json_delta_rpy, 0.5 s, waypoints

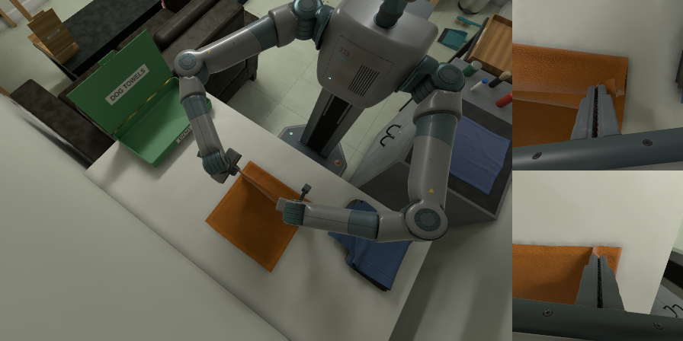R 563 -197 122, -33 0 -94, -94 0 33, 3. L 547 96 110, -33 -1 -94, -25 97 8, 3. Base. Camera 824 60 1112, -29 -17 -94, -58 81 3

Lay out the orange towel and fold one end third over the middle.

{"right": {"position": {"x": 37.2, "y": -0.2, "z": -51.0}, "rotation": {"roll": 0.0, "pitch": 6.6, "yaw": 0.4}, "grip": 0.01}, "left": {"position": {"x": 32.4, "y": 1.5, "z": -44.4}, "rotation": {"roll": 0.3, "pitch": 6.4, "yaw": 0.1}, "grip": 0.00}}
